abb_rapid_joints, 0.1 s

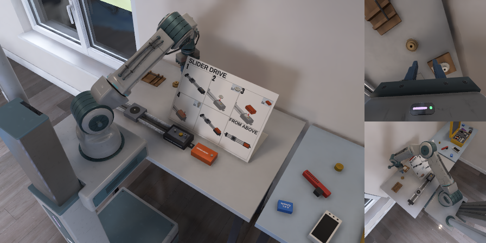R joints 22 58 41 82 -42 56 -39, 660 26 86, 0 0 -100, 93 -37 0, 39. Torso joints 601. Base. Camera -325 -625 960, 57 39 -72, 57 -82 0
MoveAbsJ [22.2,57.5,41.2,82.3,-41.9,55.9,-38.6], vmax, fine, tool0;
g_MoveTo 38.8;
Set_torso [601.0];
Set_base [0.0,0.0,0.0];

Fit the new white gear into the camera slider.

MoveAbsJ [22.7,58.0,38.1,77.3,-38.2,57.4,-30.5], vmax, fine, tool0;
g_MoveTo 42.8;
